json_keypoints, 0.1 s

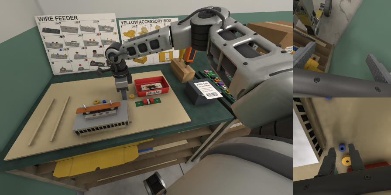R 500 -144 38, 0 0 -100, 95 -30 0, 28. L 20 375 246, 0 0 -100, 0 100 0, 110. Base. Head -30 45. Camera 110 -41 409, 61 -36 -70, -51 -86 0
{"right": {"points": [500.1, -144.5, 158.1, 477.1, -137.3, 38.2, 523.1, -151.7, 38.1]}, "left": {"points": [19.5, 375.0, 365.8, 19.6, 440.0, 245.8, 19.6, 310.0, 245.8]}, "base": [0.0, 0.0, 0.000], "head": [-0.531, 0.781]}

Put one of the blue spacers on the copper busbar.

{"right": {"points": [500.1, -144.5, 146.2, 477.1, -137.3, 26.2, 523.1, -151.7, 26.1]}}
